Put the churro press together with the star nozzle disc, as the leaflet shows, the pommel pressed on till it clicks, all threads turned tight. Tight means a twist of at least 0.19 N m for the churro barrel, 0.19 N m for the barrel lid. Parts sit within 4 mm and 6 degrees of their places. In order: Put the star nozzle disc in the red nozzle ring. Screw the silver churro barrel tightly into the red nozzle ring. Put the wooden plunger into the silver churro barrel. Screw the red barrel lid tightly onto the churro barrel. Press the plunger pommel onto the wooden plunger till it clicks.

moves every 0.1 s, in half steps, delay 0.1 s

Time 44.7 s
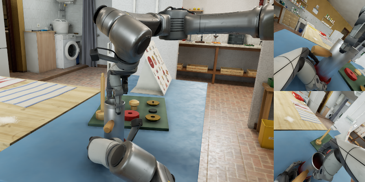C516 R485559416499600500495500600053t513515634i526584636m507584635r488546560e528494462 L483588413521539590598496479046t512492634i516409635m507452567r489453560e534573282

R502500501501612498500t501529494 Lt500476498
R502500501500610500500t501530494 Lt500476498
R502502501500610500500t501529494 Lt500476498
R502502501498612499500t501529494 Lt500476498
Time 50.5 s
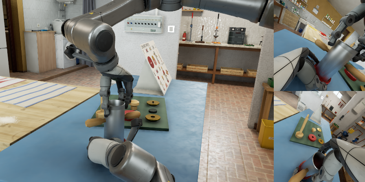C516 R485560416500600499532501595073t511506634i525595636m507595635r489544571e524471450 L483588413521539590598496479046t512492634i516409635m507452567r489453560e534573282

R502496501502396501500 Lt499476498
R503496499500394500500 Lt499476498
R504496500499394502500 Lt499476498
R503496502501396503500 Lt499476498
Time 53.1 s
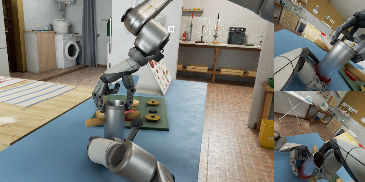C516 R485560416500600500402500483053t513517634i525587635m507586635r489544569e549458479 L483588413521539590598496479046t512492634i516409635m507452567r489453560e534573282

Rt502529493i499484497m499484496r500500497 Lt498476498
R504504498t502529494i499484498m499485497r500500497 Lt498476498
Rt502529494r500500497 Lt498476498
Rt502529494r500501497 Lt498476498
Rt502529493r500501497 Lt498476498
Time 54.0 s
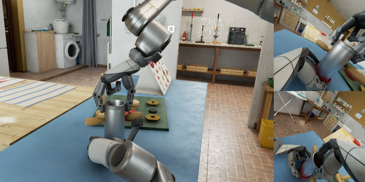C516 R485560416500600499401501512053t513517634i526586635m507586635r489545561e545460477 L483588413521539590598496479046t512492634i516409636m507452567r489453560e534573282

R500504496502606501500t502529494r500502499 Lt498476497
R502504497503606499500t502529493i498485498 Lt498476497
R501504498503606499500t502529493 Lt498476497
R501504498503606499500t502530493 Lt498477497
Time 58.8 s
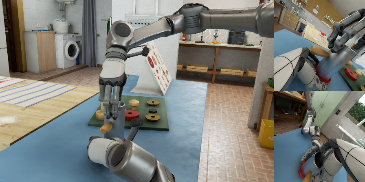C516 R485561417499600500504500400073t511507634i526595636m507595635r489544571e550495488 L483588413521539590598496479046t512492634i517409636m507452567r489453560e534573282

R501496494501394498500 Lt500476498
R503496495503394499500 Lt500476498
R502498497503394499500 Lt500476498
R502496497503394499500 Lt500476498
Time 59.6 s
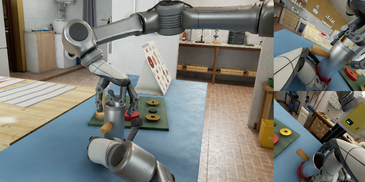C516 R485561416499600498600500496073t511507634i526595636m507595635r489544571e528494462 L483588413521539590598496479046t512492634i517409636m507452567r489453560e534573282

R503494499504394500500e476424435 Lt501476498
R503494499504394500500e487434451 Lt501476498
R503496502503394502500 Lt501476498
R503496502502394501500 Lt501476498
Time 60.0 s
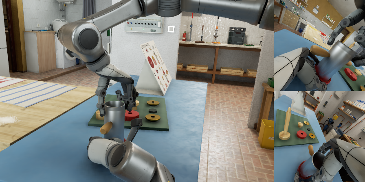C516 R485561416500600499566501575073t511507634i526595636m507595635r489544571e523475449 L483588413521539590598496479046t512492634i517409635m507452567r489453560e534573282

R502496501502396501500e507452492 Lt501476498
R503496499502394501500 Lt501476498
R503496499502394501500 Lt501476498
R502496501502396501500e525470536 Lt501476498
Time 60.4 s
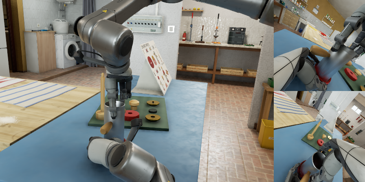C516 R485561416500600499493501600073t511507634i526595636m507595635r489544571e526465451 L483588413521539590598496479045t512492634i517409635m507452567r489453560e534573282

R502496501502396501500 Lt501476498
R503496499500396500500 Lt501476498
R503496499500396500500 Lt501476498
R503496502499396502500 Lt501476498
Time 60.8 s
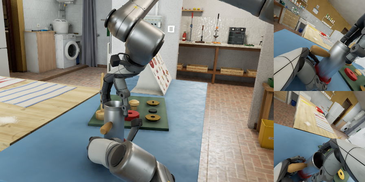C516 R485561416501600500431500573073t511507634i526595636m507595635r489544571e532460459 L483588413521539590598496479046t512492634i517409635m507452567r489453560e534573282

R503496502499394502500 Lt501476498
R504496500497394501500e562488569 Lt501476498
R504496500497400501500 Lt501476498
R502494501496436502500 Lt501476498
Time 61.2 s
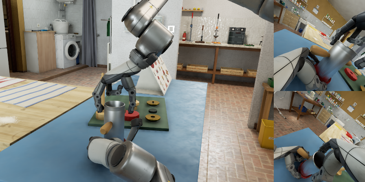C516 R485561416501600501400501502073t511507634i526595636m507595635r489544571e544457473 L483588413521539590598496479046t512492634i517409635m507452567r489453560e534573282

R500496500496476502500 Lt501476498
Lt501476498
R501498498 Lt501476498
Rt500502500i500499500m500499500 Lt501476498
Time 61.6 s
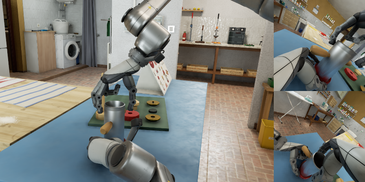C516 R485560416500600500401500483073t511507634i526595636m507595635r489544571e549456478 L483588413521539590598496479046t512492634i517409635m507452567r489453560e534573282

R503498499500500500500t501506500i500496500m500495500 Lt502476498
Ri500495500 Lt502476498
Rt501505500i500495500m500495500 Lt502476498
Rt501505500i500495500m500495500 Lt502476498
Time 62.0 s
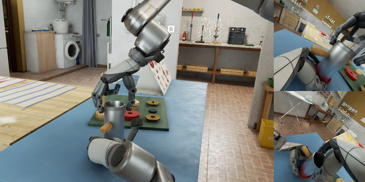C516 R485560416500600500401500483062t512512634i526591636m507590635r489544571e549456478 L483588413521539590598496479045t512492634i517409635m507452567r489453560e534573282

Ri500495500m500495500 Lt502476498
Rt501504500i500495500m500499500 Lt502476498
Rt500499500i500501500m500501500 Lt502476498i501522498
R503500499t500509500i499496500m500495499r500500499 Lt502476498
R503502499t501520498i499490499m500489498r500500497 Lt502476498
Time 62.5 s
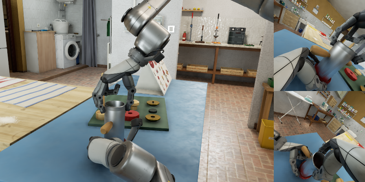C516 R485560416500600500401500483058t513515634i526589636m507589635r489544571e549456478 L483588413521539590598496479046t512492634i517409636m507452567r489453560e534573282

R504504498t502529494i499484498m499485496 Lt502476498
R504504498t502527494r500500497 Lt502477498
Rt502528494i498483498m499484497r500500497 Lt502477498i501523497
Rt502528494m500484497r500500497 Lt502477498
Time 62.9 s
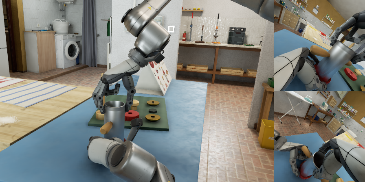C516 R485561416500600500401500483053t513518634i526587635m506587635r489544568e548456478 L483588413521539590598496479045t512492634i517409636m507452567r489453560e534573282

R503504499500504500500t502528494r500500497 Lt502477498
R504504498501540498500t502528494r500501497 Lt502476498
R504502498501582498500t502528494i499484498r500501497 Lt502476498
R502502497500602500500t502528494r500501497 Lt502476498
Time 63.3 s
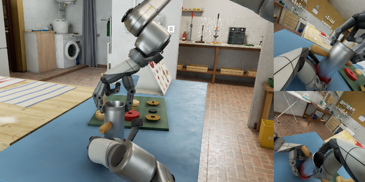C516 R485561416500600500400500503053t513518634i526587636m507586635r489544564e545458475 L483588413521539590598496479045t512492634i516409635m507452567r489453560e534573282

R502504497502606501500t502529493r500501497 Lt502477498
R501504498503606499500t502529493 Lt502476498
R501504498503606499500t502529493r500501499 Lt502476498
R503504499503606499500t502529493m499486497r500501499 Lt502477498
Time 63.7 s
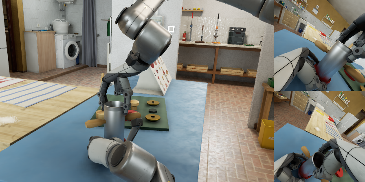C516 R485561416500600499431501573053t513517634i526586636m507586635r489545561e533464462 L483588413521539590598496479045t512492634i516409635m507452567r489453560e534573282

R503504499501606498500t502529493 Lt502477498
R503504499501606498500t502529494 Lt502476498
R502504501501608498500t502530493 Lt502476498
R502504501500606500500t502530493m500486497 Lt502476498
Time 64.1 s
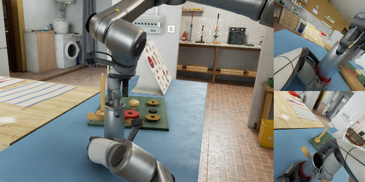C516 R485561416500600500493500600053t513517634i526586636m507586635r489546560e527470454 L483588413521539590598496479045t512492634i516409635m507452567r489453560e534573282

R503504502500606500500t502530493i498486498 Lt502476498
R503504502500606500500t502530493 Lt502476498
R503506502500606500500t502530493 Lt502476498
R503506502500606500500t502530493 Lt502476498
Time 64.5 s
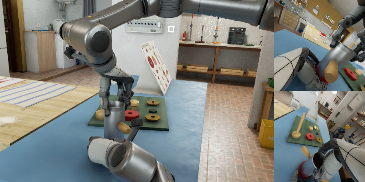C516 R485561416499600500573500568053t513517634i526586636m507585635r489546560e523483452 L483588413521539590598496479045t512492634i516409635m507452567r489453560e534573282

R503504502498606499500t502530493 Lt502476498
R505504503498606499500t502530493 Lt501476498
R505506503498606499500t502530493 Lt501476498
R505506503500606500500t502530493 Lt501476498
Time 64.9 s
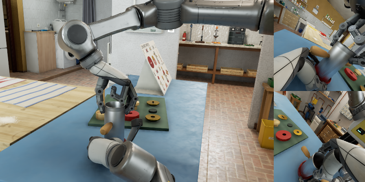C516 R484561416500600500600500506053t513517634i526586635m507585635r489546560e525489457 L483588413521539590598496479045t512492634i516409635m507452567r489453560e534573282

R505506503499608502500t502530493 Lt501476498i502522498
R506504501497608501500t502530493m500487497 Lt501476498
R505504503497606501500t502530493 Lt501476498
R503504502497606501500t502530493 Lt501476498
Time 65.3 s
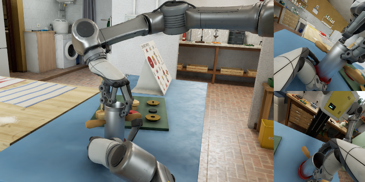C516 R485561416500600501567501426053t513516634i526585635m507585635r489546560e537494476 L483588413521539590598496479046t512492634i517409636m507452567r489453560e534573282

R504504500497608501500t502530493 Lt501476498
R506504501497608501500t502530493 Lt501476498
R506504501499606502500t502530493 Lt501476498
R504504500499606502500t502530493 Lt501476498
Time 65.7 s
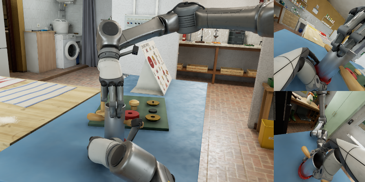C516 R485561417500600501495501400053t513517634i526586635m507585635r489546560e552490490 L483588413521539590598496479046t512492634i517409636m507452567r489453560e534573282

R505504499499602502500t502530493 Lt501476498
R505502499497566501500t502530493 Lt501476498
R505502499497526501500t502530493 Lt501476498
R504502498t501530493 Lt501476498
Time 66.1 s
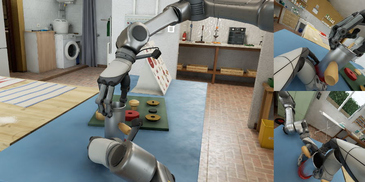C516 R485561417500600500441500419053t513517634i526586635m507586635r489546560e556479492 L483588413521539590598496479045t512492634i517409636m507452567r489453560e533573282

Rt501530493 Lt501476498
R503498499500500500500t501524496i499488499m500489498 Lt501476498
Rt500509499i500496500m500496499 Lt501476498
Rt500499500i499500500m500500499 Lt502476498
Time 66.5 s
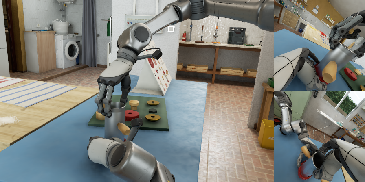C516 R485561417499600500439499421053t513517634i526586636m507586635r489546560e557479492 L483588413521539590598496479046t512492634i517410636m507452567r489453560e533573282

Ri499500500m500501500 Lt502476498
Rt500499500i500501500 Lt502476498
R502498497 Lt502476498
Rt500498500i500502500m500502500 Lt502476498
Rt499493500i500506500m500506500r500499503 Lt502476498
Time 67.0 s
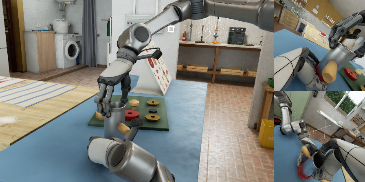C516 R485561417499600500439499421058t513514634i526589636m507588635r489546560e557479492 L483588413521539590598496479046t512492634i517410636m507452567r489453560e533573282

Rt498490500i500509500m500510500r500498506 Lt502476498
Rt499493500i500506500m500506500r500497507 Lt502476498
Ri500501500m500502500r500498507 Lt502476498
Rr500499505 Lt502476498
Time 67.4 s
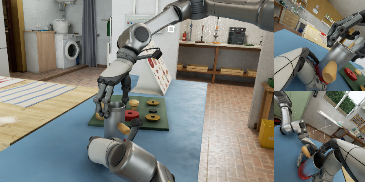C516 R485561417499600500439499421074t511506634i526596636m507597635r489544566e557478492 L483588413521539590598496479046t512492634i517410636m507452567r489453560e534573282

R501500498500496500500t500501500r500500504 Lt502476498
R504502498503462499500 Lt502476498
R504502498503422499500 Lt502476498
R501502498500402500500 Lt502476498
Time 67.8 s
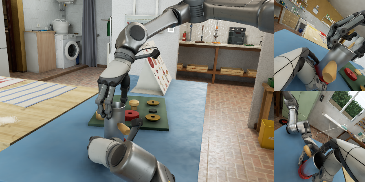C516 R485562417500600501456501410073t511507634i526595636m507596636r489543571e556482492 L483588413521539590598496479046t512492634i517409636m507452567r489453560e534573282

R501500498498396499500 Lt502476498
R502498497500394500500 Lt502476498
R501496494501394498500 Lt502476498
R501496494503394499500 Lt502476498
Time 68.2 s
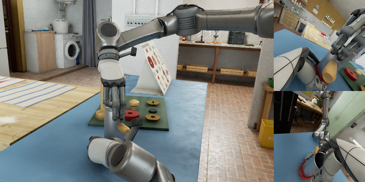C516 R485562417499600499532500405073t511507634i526595636m507596636r489543571e546495485 L483588413521539590598496479046t512492634i517409636m507452567r489453560e534573282

R500496496503394499500 Lt502476498
R501496498503396499500 Lt502476498
R502496497504396500500 Lt502476498
R502496497504394500500 Lt502476498
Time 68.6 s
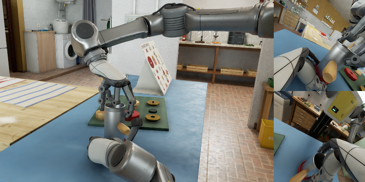C516 R485562417499600498593500464073t511507634i526595636m507596636r489543571e530495466 L483588413521539590598496479046t512492634i517409636m507452567r489453560e534573282

R502496497504392500500e458460425 Lt502476498
R501498498504394500500e465432426 Lt502476498
R501496498504394500500e476424435 Lt502476498
R502494501504394500500 Lt502476498
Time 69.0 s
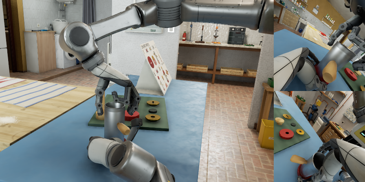C516 R485562416500600498595501532073t511507634i526595636m507596636r489543571e525487455 L483588413521539590598496479046t512492634i517409636m507452567r489453560e534573282

R502494501503394502500 Lt502476498
R502496501503394502500 Lt502476498i501522497
R502496501502394501500 Lt502476498
R502496501502394501500e513450505 Lt502476498
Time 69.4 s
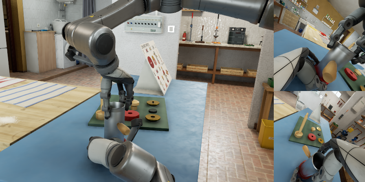C516 R485562416501600499534501594073t511507634i526595636m507596636r489543571e524473450 L483588413521539590598496479046t512492634i516409636m507452567r489453560e534573282

R502496501501394503500 Lt502476498
R501496498501396503500e525468536 L503498499t502476498
R502496501502396501500 Lt502476498
R502496501500396500500 Lt502476498
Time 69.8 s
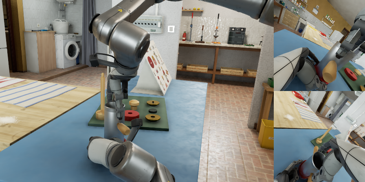C516 R485562416501600500457500590073t511507634i526595636m507596636r489543571e530464457 L483588413521539590598496479046t512492634i516409636m507452567r489453560e534573282

R503496499499394502500 Lt502476498
R503496499499396502500 Lt502476498
R503496499499396502500e558484571 Lt502476498
R502496501497394501500 Lt502476498
